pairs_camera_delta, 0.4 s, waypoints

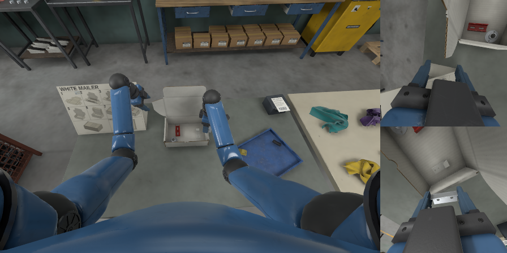R 94 -5 853, 0 53 85, 29 -81 51, 64. L -237 -128 838, 25 24 94, 4 97 -26, 63. Base. Head 0 58. Camera 841, 0 -53 -85

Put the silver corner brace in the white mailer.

R: position x=-133 y=-10 z=+25 rotation rx=+0.3 ry=-10.6 rz=-16.5 grip=-10 | L: position x=+0 y=+0 z=+0 | base forward=+0 left=+0 turn_left=+0.0
